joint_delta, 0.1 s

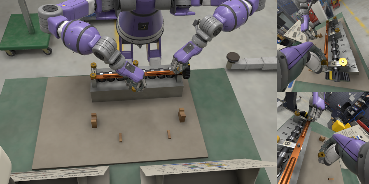R joints 131 46 -99 99 115 -55 -24, 513 -80 159, 0 0 -100, 31 95 0, 18, tips 14 30 124, 24 63 126, 6 63 125, -10 42 56. L joints 145 62 -111 124 109 -50 -8, 422 123 160, -1 0 -100, -43 91 0, 19, tips 16 -29 124, 24 -63 125, 6 -63 125, -10 -41 65. Torso joints 428. Base. Camera 1261 -134 1001, -65 6 -76, 8 100 1

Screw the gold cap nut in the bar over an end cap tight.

R532516508552549470457485t503510498i499493498m500496499r500501500 L423457569390677394138484t500489497i499506499m500506498r500500498 B500500500
